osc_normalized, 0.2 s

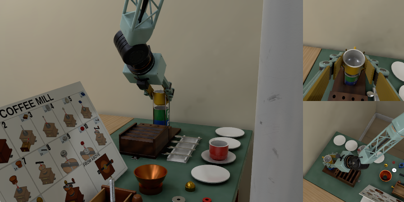R 1042 362 161, 77 -20 -61, -26 -97 -1, 59. Base. Camera -204 278 454, 96 9 -25, 9 -100 -1

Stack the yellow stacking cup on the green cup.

[0.000, -0.004, -0.079, -0.001, -0.005, 0.004, 0.42, 0.000, 0.000, 0.000]
